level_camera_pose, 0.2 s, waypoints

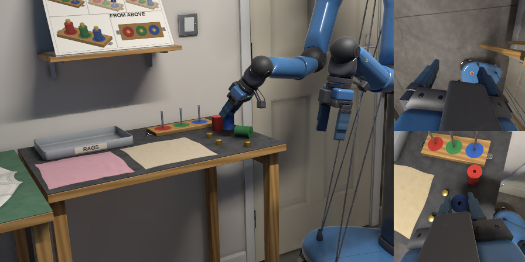R 91 387 1715, -52 76 39, 60 0 80, 41. L 352 361 1305, -16 99 -4, -21 0 98, 94. Base. Camera 474, -1 25 97, 100 5 0
R523597679448576539560500580041 L588590576484599496479500598094 B500500500

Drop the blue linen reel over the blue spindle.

R521594681449576540562500579031
